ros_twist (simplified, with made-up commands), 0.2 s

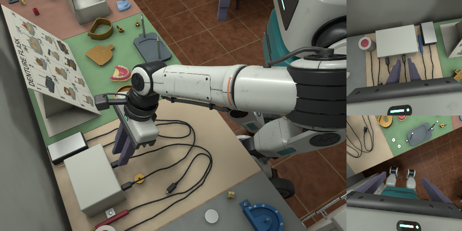R 305 -1 1041, 0 0 -100, 0 -100 0, 128. L 550 381 855, 36 22 -91, 52 -85 0, 25. Camera 387 670 1501, 5 -54 -84, -100 -6 -2

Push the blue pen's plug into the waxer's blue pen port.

right_twist: {linear: {x: 0.000, y: 0.000, z: 0.000}, angular: {x: 0.00, y: 0.00, z: 0.00}}
right_gripper: {position: 0.128}
left_twist: {linear: {x: -0.048, y: -0.060, z: 0.019}, angular: {x: 0.00, y: -0.01, z: -0.50}}
left_gripper: {position: 0.025}
